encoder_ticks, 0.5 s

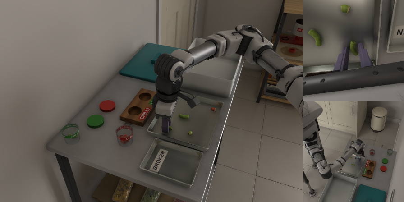R joints 31 97 -82 117 -81 94 -118, 617 204 17, 0 -1 -100, -43 90 -1, 24. Torso joints 505. Base. Camera 224 698 616, 54 -58 -62, -74 -68 -1
2397,3149,1110,3383,1130,3116,704,24,505,0,0,2048

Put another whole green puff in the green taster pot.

2391,3158,1121,3373,1142,3123,702,13,505,0,0,2048
